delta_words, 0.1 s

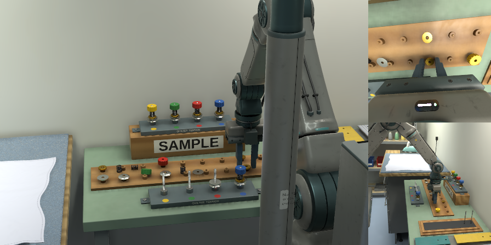R 156 762 1472, 0 100 0, 99 0 14, 27. Base. Camera 791, -1 40 92, 100 2 0

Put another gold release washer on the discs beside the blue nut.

R right 0 close 27 B500500500
